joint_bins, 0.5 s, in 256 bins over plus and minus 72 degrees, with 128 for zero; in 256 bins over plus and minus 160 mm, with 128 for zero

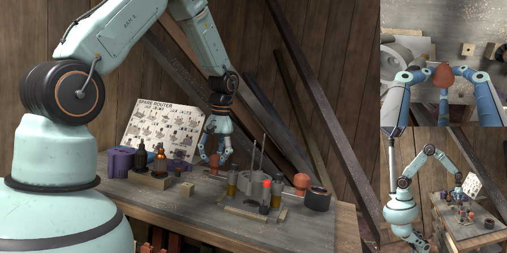R joints 34 30 103 7 40 -86, 399 -282 148, 1 0 -100, 69 72 0, 36, tips 0 -26 146, 23 13 146, -22 13 146. Torso joints 277. Base. Camera -543 -317 422, 97 13 -18, 15 -98 9

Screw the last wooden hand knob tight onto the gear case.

128 128 128 127 128 235 38 128 128 128 128 128 128 127 127 128 128 128 128 128
